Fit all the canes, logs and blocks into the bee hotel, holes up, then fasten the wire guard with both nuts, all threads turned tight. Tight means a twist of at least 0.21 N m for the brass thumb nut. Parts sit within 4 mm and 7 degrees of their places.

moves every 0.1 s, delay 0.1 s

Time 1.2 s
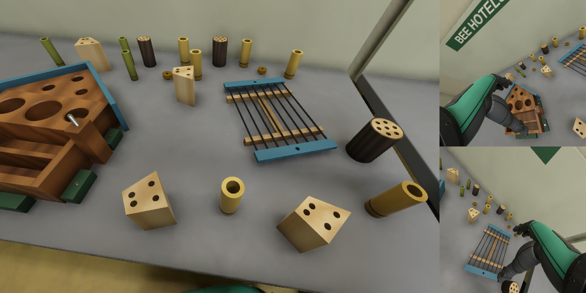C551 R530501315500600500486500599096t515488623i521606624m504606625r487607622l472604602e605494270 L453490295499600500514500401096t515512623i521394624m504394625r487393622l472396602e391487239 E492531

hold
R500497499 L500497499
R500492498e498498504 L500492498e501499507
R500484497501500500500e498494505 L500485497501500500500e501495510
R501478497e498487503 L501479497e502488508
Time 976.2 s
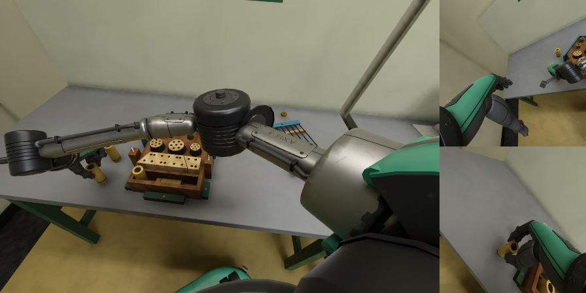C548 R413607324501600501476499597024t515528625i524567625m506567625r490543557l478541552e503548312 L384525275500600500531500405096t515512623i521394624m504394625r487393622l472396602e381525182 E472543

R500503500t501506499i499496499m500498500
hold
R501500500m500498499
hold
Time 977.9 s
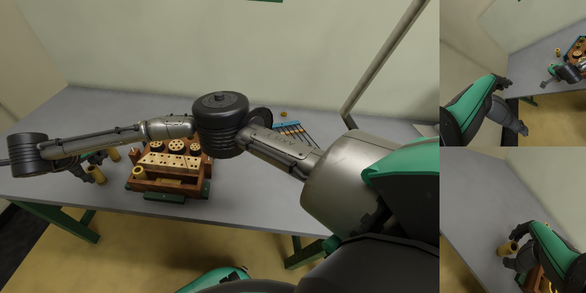C548 R413608324501600501476499597047t515516625i524578625m506578625r490542561l478540555e502548311 L384525275500600500531500405096t515512623i521394624m504394625r487393622l472396602e381525182 E472543

Rt500499500r500500502
Rl500500502
hold
Rr500499501
hold
Rr500499501l501499501
R500499500r500499501
R500492500
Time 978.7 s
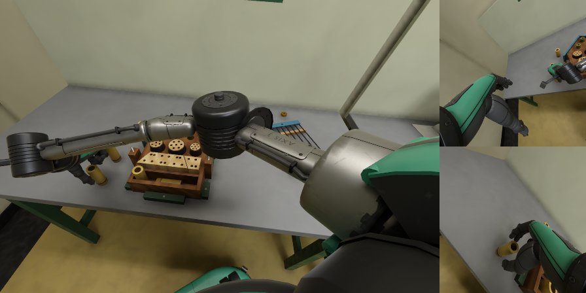C548 R413608324501600501476499597052t515513625i524580625m506580625r490541565l478540559e502548311 L384525275500600500531500405096t515512623i521394624m504394625r487393622l472396602e381525182 E472543

R501483500
R501469499
R500459499499500500500
R500456499499500501500
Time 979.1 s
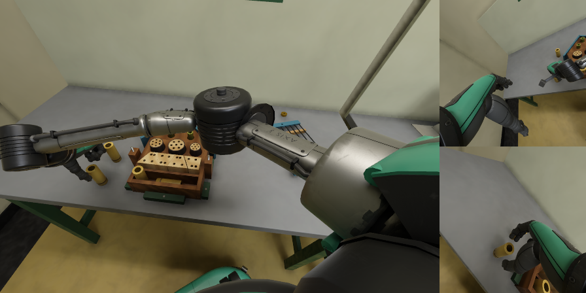C548 R413602324501600501476499597052t515513625i524580625m506580625r490540566l479539559e503546313 L384525275500600500531500405096t515512623i521394624m504394625r487393622l472396602e381525182 E472543

R500462500499500501500e502481505
R500473500
R500483501
R500492500
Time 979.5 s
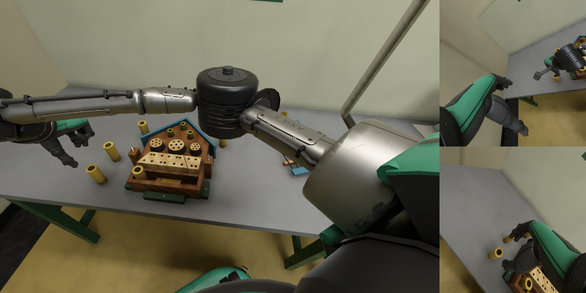C548 R412586324500600500476500597052t515513625i524580625m506580625r490540566l479539559e503539314 L384525275500600500531500405096t515512623i521394624m504394625r487393622l472396602e381525182 E472543

hold
hold
hold
R501506500
R500514501t500505499i500498500m500498500
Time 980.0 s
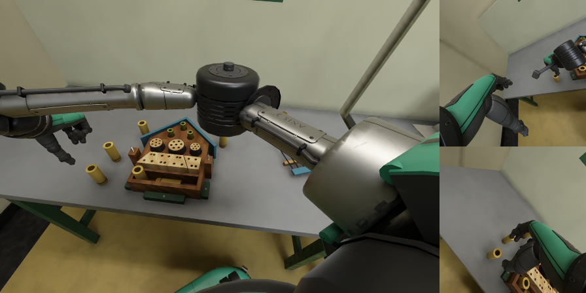C548 R412584324500600500476500597052t515513625i524580625m506580625r490540566l479539559e503538314 L384525275500600500531500405096t515512623i521394624m504394625r487393622l472396602e381525182 E472543

R500524501500500501500t500502500
R500528501t500502500m500499500
R501524500t500506500i500496500m500497500r500500499l500500499
R500514500t500501500i500499500m500499500r500500501l500500501
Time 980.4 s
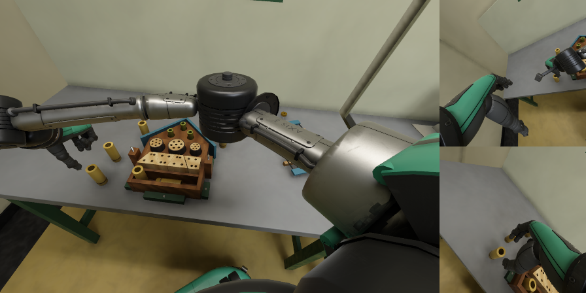C548 R413593324500600500476500597048t515515625i524578625m506578625r490540566l479539559e504542314 L384525275500600500531500405096t515512623i521394624m504394625r487393622l472396602e381525182 E472543

R500507499t500505500i500497500m500497500r500500499l500500499
R500503500t500499500i499500500m500499500r500500501l500500501
R500501500i499500500
Ri500501500
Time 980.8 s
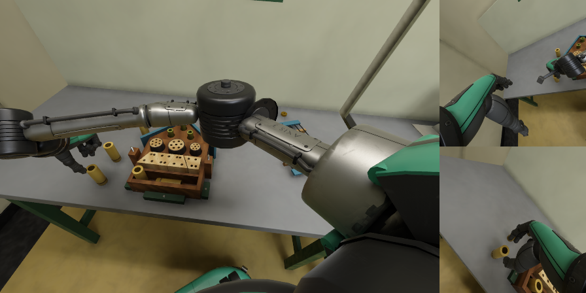C548 R412597324499600500476500597041t515520625i524575625m506576625r490540565l479539559e504544314 L384525275500600500531500405096t515512623i521394624m504394625r487393622l472396602e381525182 E472543

hold
hold
R500505499t500503500i500499500m500499500
R500511499500500499500t501508499i500496500m500497500r500500498l500500498
R500516500t500501500i500499500m500499500r499500500l501500500
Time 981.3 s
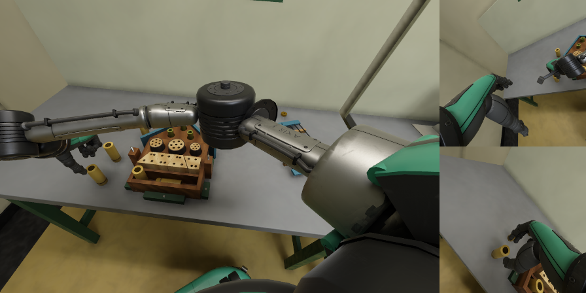C548 R412598324500600500476500597041t515519625i523576625m506575625r490540566l479539560e504545314 L384525275500600500531500405096t515512623i521394624m504394625r487393622l472396602e381525182 E472543

R500517501t500504500i500497500m500498500r500500499l500500499e499504498
R500514500t499500500i500498500m500498500r500500501l500500501
R500509499t500502500i500498500m500499500
Rt500507498i500496499m500496499r500500499l500500499
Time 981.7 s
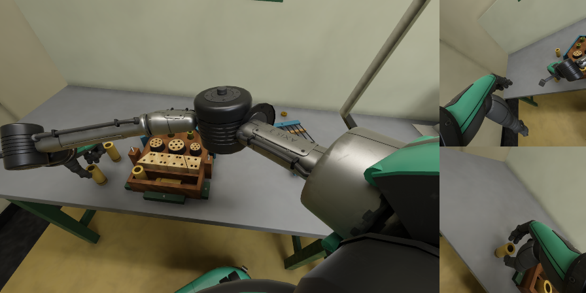C548 R412604324500600500476500597034t515523624i523572625m506572625r490540566l478539559e503547312 L384525275500600500531500405096t515512623i521394624m504394625r487393622l472396602e381525182 E472543

R501501500t500501500i500499500m500499500r500501500l501500500
Rt500505499i500497499m500497499r500500499l501500499
Rt500498501i500500501m500499501r500500501l500500501
R500500500t500502501i500496501m500496501
hold
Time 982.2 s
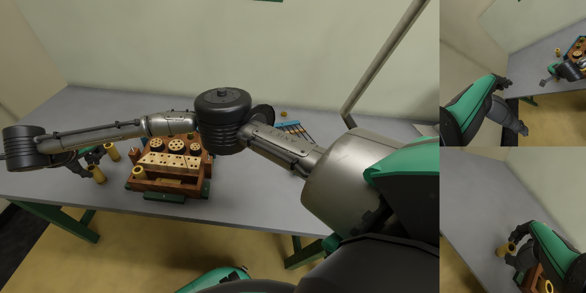C548 R412605324500600500476500597027t515527624i523569625m506570625r490540565l479539559e503547312 L384525275500600500531500405096t515512623i521394624m504394625r487393622l472396602e381525182 E472543

Rt500502500i500498500m500499500
Rt501508498i500496499m500497499r500500498l501500498
Rt501512497i499495498m500495498r500500497
Rt501509497l501500497
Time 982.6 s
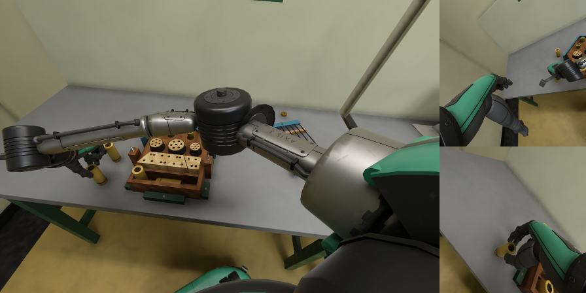C548 R412605324500600500476500597025t515528624i524568626m506568625r490540566l479539559e503547312 L384525275500600500531500405096t515512623i521394624m504394625r487393622l472396602e381525182 E472543

Rt500509498i499494498r500500497l501500497
Rr500500497
Rt501512497i500493498m500494498r500500497l500500498
Rr500500497l500500498
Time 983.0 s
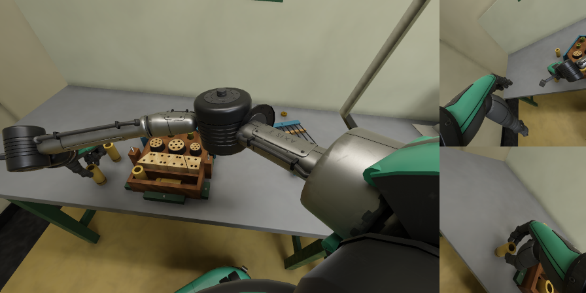C548 R412605324500600500476500597023t515528624i523567625m506567625r490540562l479539556e503547312 L384525275500600500531500405096t515512623i521394624m504394625r487393622l472396602e381525182 E472543

Ri499494499l500500498
Rt501511497r500501497l500501498
Rm500495499l500501498
Rt501510498i499495499m500496499
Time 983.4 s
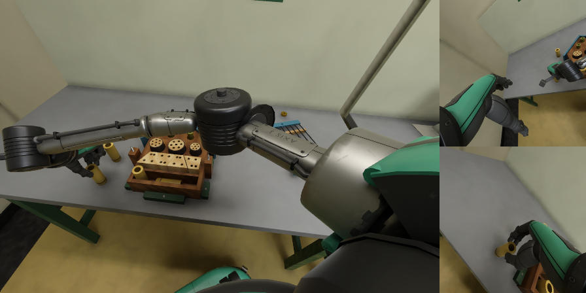C548 R412605324500600500476500597023t515529624i524567625m506566625r491540559l479540553e503547312 L384525275500600500531500405096t515512623i521394624m504394625r487393622l472396602e381525182 E472543

R500496500t501509498r499501499l500501499
R500491500t501508499
R500478500t501507499i499496499m500497499r499501499l500501499
R501463500t501506499r500501500l500501500
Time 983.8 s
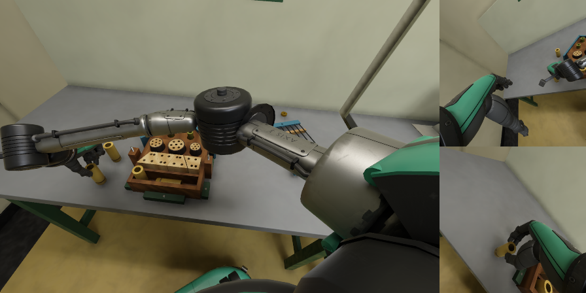C548 R412604324500600500476500597023t515528624i524567626m506566625r490541557l478541552e503547312 L384525275500600500531500405096t515512623i521394624m504394625r487393622l472396602e381525182 E472543

R503449500t501505498i500497499m500498499r500501501l500500501
R507441499t501504499i500498500r500500502l501499502e504467508
R521446498t500503499m500499500r500499503l501499503e518463516
R542462497t500506498i499497499m500498499e535474524
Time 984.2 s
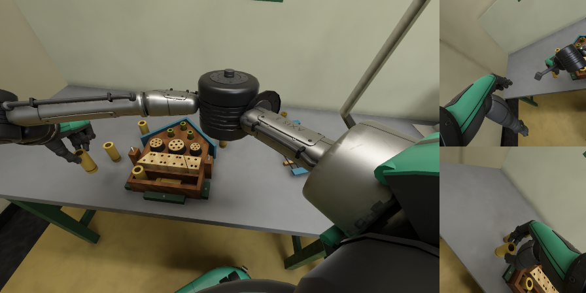C548 R414586324500600500476500597024t515528624i524567626m506566625r490542558l478541552e504538315 L384525275500600500531500405096t515512623i521394624m504394625r487393622l472396602e381525182 E472543

R560482496t500507499i499496499m500497499r500500501l500500501e550491528
R567493496r500501499l500500499e556499526
R568500496t501509498i499495499m500496499r500501498e558503521
R566503496r500501498l500501498e558505516
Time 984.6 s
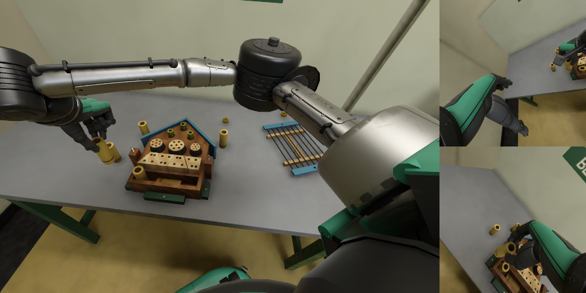C548 R434575323499600500476499597024t515528624i524567626m506567625r490542560l478541554e522532325 L384525275500600500531500405096t515512623i521394624m504394625r487393622l472396602e381525182 E472543

R558507496t501508498i500496499m500497499r500501498e552505510
R547514496t501506498
R532517497t500506499
R516515499t500505499i499497499m500498499r500499501l501499501
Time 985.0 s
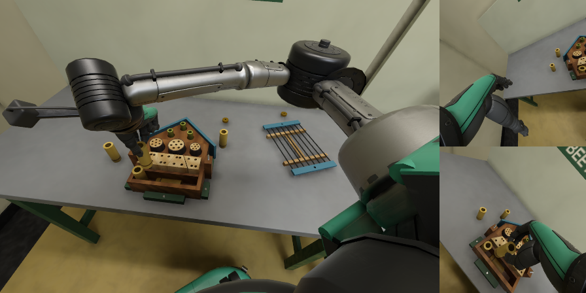C548 R458577321500600500476500597023t515528624i524567626m506566625r490543557l478542552e543534330 L384525275500600500531500405096t515512623i521394624m504394625r487393622l472396602e381525182 E472543

R505510500t500507499i499496499m500497499
R501506500t501507498i499497499
hold
R501501500
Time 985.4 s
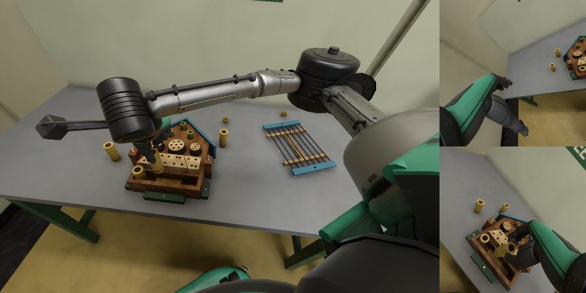C548 R462582321500600500476500597024t515528624i524567625m506566625r490542558l479541553e547536330 L384525275500600500531500405096t515512623i521394624m504394625r487393622l472396602e381525182 E472543

Rt501508498i499496499l500501499
Rt501510498i499494499m500496499r500501499
Rt501512498m500495499r500501498
Rt501511497l500500499
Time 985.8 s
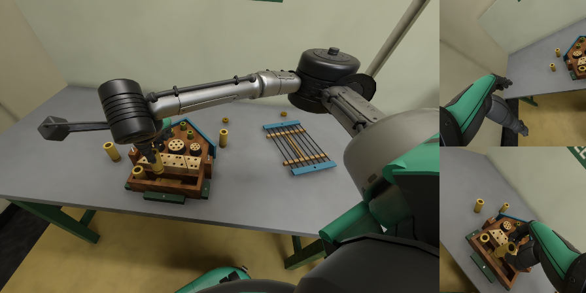C548 R462582321500600500476500597023t515528624i523567625m506566625r490542558l478541552e547536330 L384525275500600500531500405096t515512623i521394624m504394625r487393622l472396602e381525182 E472543

R500500499t501510497
R500501499t500507498i500496499m500497499
R501504499t500505499
R501507500501500499500t500505499i500497499m500498499r500500501l501500501
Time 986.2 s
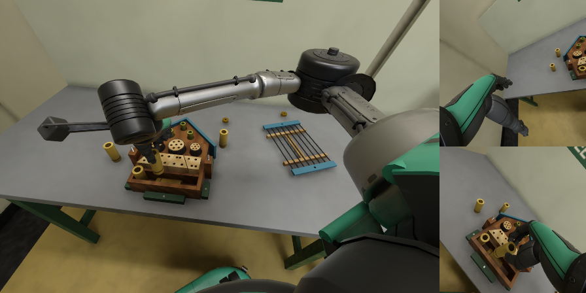C548 R462582321500600500476500597023t515529624i524567626m506566626r490543557l478541551e547536330 L384525275500600500531500405096t515512623i521394624m504394625r487393622l472396602e381525182 E472543

R501510500r500499502
R499512500l501499502
R497512500
R497509500t501507498i499496499m500497499
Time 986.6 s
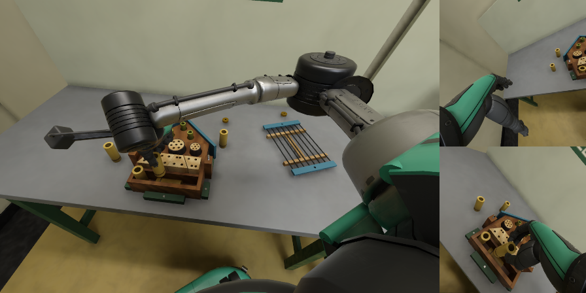C548 R462586321501600500476500597024t515528624i524567625m506567625r490542558l479541553e547538330 L384525275500600500531500405096t515512623i521394624m504394625r487393622l472396602e381525182 E472543

R498505500t501508498r499501499l500501499
R499503500
Rt501509498i499495499m500496499r500501498
Rl500500499
